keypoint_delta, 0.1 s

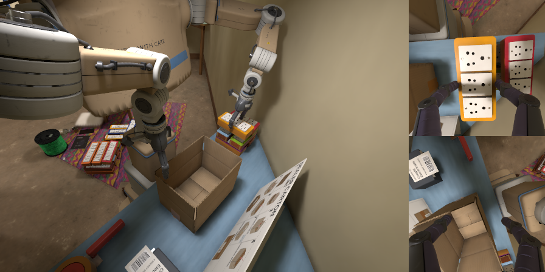R -108 478 362, -1 100 0, -44 0 90, 95, tips 0 -56 146, 0 55 146. L 189 551 665, -8 99 7, 66 0 75, 65, tips 0 41 146, 0 -41 146. Base. Camera 741, 5 70 71, 100 -7 0

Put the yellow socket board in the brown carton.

R500500499502500497498500505t500500500i500500500 L501458466484499493505499514t500477496i500532493 B500500500
